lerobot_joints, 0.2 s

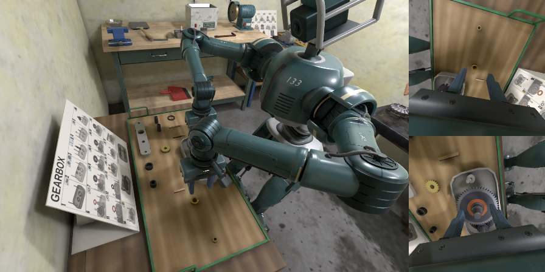R joints 102 24 -104 109 -83 78 -7, 392 -46 122, 0 0 -100, -100 0 0, 57. L joints 109 43 -109 97 -77 83 -38, 482 203 168, 0 0 -100, 100 0 0, 46. Torso joints 362. Base. Camera 622 505 676, -31 -67 -68, -93 36 7
{"right_j1.pos": 101.8, "right_j2.pos": 23.6, "right_j3.pos": -104.4, "right_j4.pos": 109.0, "right_j5.pos": -82.8, "right_j6.pos": 77.5, "right_j7.pos": -6.7, "right_grip.pos": 52, "left_j1.pos": 108.8, "left_j2.pos": 42.6, "left_j3.pos": -108.7, "left_j4.pos": 97.1, "left_j5.pos": -76.9, "left_j6.pos": 82.6, "left_j7.pos": -38.4, "left_grip.pos": 42, "t1.pos": 362.4, "forward.pos": 0.0, "left.pos": 0.0, "turn_left.pos": 0.0}

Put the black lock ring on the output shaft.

{"right_j1.pos": 104.8, "right_j2.pos": 29.0, "right_j3.pos": -102.5, "right_j4.pos": 110.8, "right_j5.pos": -79.8, "right_j6.pos": 80.7, "right_j7.pos": -10.4, "right_grip.pos": 52, "left_j1.pos": 108.8, "left_j2.pos": 42.5, "left_j3.pos": -108.7, "left_j4.pos": 97.0, "left_j5.pos": -76.9, "left_j6.pos": 82.6, "left_j7.pos": -38.4, "left_grip.pos": 42, "t1.pos": 362.4, "forward.pos": -0.1, "left.pos": 0.1, "turn_left.pos": 0.0}
